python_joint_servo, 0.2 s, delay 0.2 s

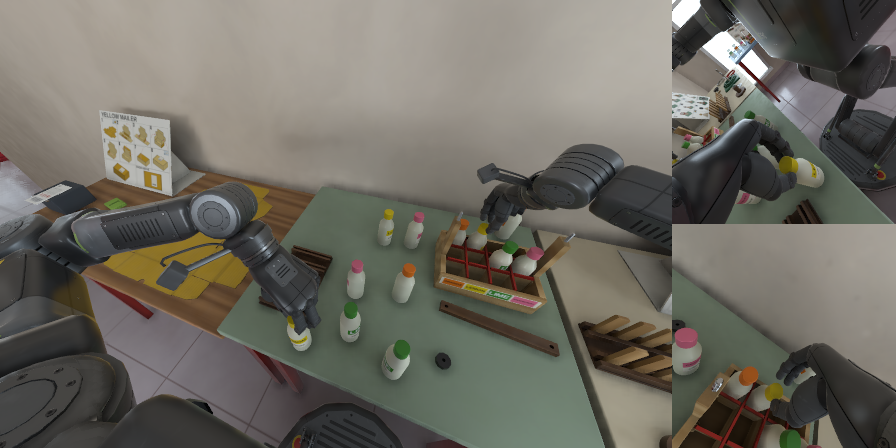R joints 101 41 -94 95 64 -67 60, 590 -167 138, 2 3 -100, 100 2 2, 27, tips 14 26 125, 23 68 126, 6 67 126, -10 43 56, -22 42 51. L joints 69 73 -59 141 114 -71 -40, 235 169 116, 0 0 -100, 24 97 0, 18, tips 14 -30 125, 24 -63 126, 7 -63 125, -10 -40 62, -21 -40 56. Torso joints 268. Base. Camera 102 30 512, 67 27 -69, 35 -94 -2
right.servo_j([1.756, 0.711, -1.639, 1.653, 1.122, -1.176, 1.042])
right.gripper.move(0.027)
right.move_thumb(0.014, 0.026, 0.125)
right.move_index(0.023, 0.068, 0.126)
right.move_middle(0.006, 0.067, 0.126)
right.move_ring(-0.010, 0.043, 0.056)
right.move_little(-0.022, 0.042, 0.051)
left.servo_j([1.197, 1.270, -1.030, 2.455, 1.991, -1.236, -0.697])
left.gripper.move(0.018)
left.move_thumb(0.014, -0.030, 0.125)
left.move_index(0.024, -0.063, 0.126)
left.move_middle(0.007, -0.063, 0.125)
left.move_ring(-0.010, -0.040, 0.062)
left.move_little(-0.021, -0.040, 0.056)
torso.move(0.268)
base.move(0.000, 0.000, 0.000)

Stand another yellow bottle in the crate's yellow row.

right.servo_j([1.852, 0.763, -1.558, 1.565, 1.277, -1.258, 0.815])
right.gripper.move(0.036)
right.move_thumb(0.015, 0.021, 0.125)
right.move_index(0.023, 0.073, 0.126)
right.move_middle(0.006, 0.072, 0.126)
right.move_ring(-0.010, 0.041, 0.061)
right.move_little(-0.021, 0.039, 0.058)
left.servo_j([1.377, 1.192, -0.905, 2.405, 2.172, -1.370, -0.544])
left.gripper.move(0.002)
left.move_thumb(0.016, -0.043, 0.122)
left.move_index(0.023, -0.055, 0.124)
left.move_middle(0.006, -0.058, 0.124)
left.move_ring(-0.010, -0.040, 0.058)
left.move_little(-0.021, -0.040, 0.053)
